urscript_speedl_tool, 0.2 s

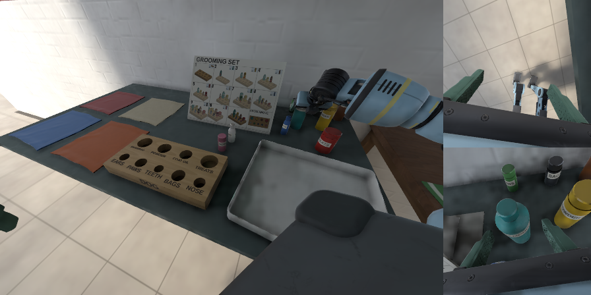R 353 300 589, 17 71 68, 97 -1 -24, 83. L -363 223 55, 0 100 0, 81 0 58, 110. Base. Head -35 41. Camera 403, 0 66 75, 100 0 0

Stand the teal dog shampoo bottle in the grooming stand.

speedl(in_tool([-0.002, -0.007, 0.089, 0.00, 0.00, 0.00]), a=5) # right
rq_move(63) # right
speedl(in_tool([0.000, 0.000, 0.000, 0.00, 0.00, 0.00]), a=5) # left
rq_move(0) # left
set_base([0.000, 0.000, 0.00])
set_head([0.00, 0.00])
